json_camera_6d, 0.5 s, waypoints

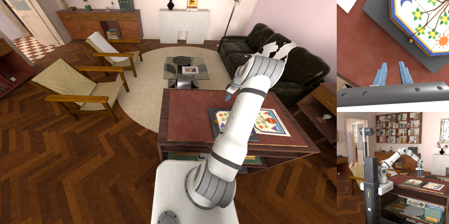R 462 -105 873, 0 63 78, -72 54 -43, 27. Base. Head 3 52. Camera 1530, 0 -62 -78
{"arm": {"position": [0.462, -0.105, 0.873], "rotation": [0.690, 0.564, -0.453, -0.724, 0.539, -0.431], "gripper": 0.027}, "base": [0.000, 0.000, 0.000], "head": [0.052, 0.900]}

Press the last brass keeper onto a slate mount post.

{"arm": {"position": [0.386, -0.193, 0.976], "rotation": [0.679, 0.576, -0.455, -0.734, 0.533, -0.420], "gripper": 0.027}, "base": [0.000, 0.000, 0.000], "head": [0.052, 0.899]}
